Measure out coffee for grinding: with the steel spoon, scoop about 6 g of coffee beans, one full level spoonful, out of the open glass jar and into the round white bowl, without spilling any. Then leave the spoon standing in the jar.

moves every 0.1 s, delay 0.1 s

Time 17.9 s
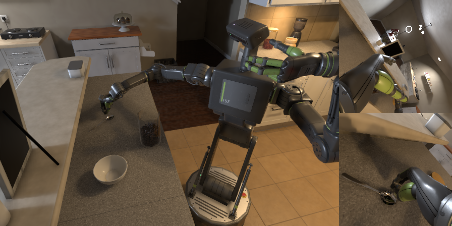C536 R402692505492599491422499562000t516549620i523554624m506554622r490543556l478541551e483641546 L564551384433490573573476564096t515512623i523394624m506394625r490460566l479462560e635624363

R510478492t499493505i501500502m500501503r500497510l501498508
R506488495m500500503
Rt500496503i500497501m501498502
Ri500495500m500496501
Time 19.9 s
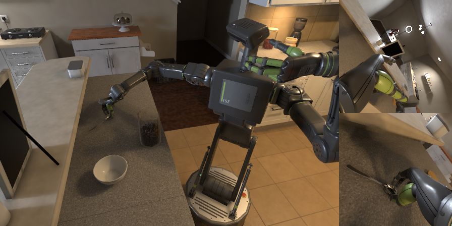C536 R406693501499600499422500563027t515526625i524568626m506568625r490540566l479539559e479635543 L564551384433490573573476564096t515512623i523394624m506394625r490460566l479462560e635624363

R503504500501501499500
R502504501
R501504501
R501504501
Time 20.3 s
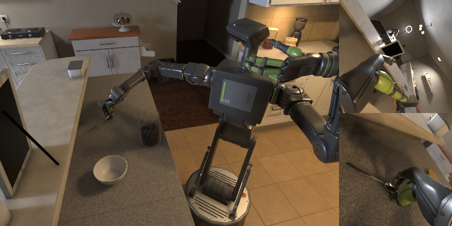C536 R407695501500600500423500564027t515526625i524568626m506568625r490540566l479539559e478633542 L564551384433490573573476564096t515512623i523394624m506394625r490460566l479462560e635624363

R502504500
R502504500
R502503500
R501502500
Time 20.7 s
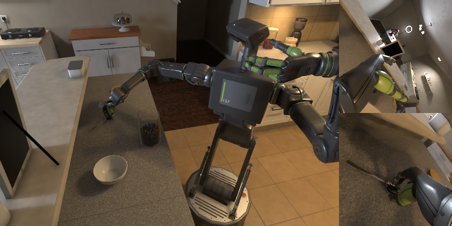C536 R407698501500600500423500564027t515526625i524568626m506568625r490540566l479539559e478632541 L564551384433490573573476564096t515512623i523394624m506394625r490460566l479462560e635624363

R501502501
R502501501
R502501501
R502502500
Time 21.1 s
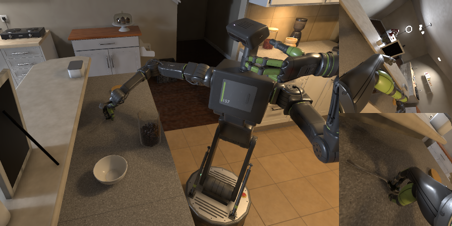C536 R407699501500600500423500563027t515526625i524568626m506568625r490540566l479539559e477632541 L564551384433490573573476564096t515512623i523394624m506394625r490460566l479462560e635624363

R501502500
R501502501i500500499
R502498501
Ri501501500
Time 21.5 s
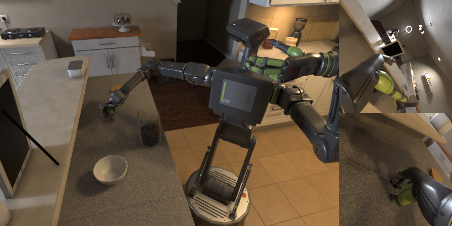C536 R407700501500600500423500564027t515526625i523567625m506568625r490540566l479539559e477631540 L565551384433490573573476564096t515512623i523394624m506394625r490460566l479462560e635624363

hold
Ri500501500
hold
hold
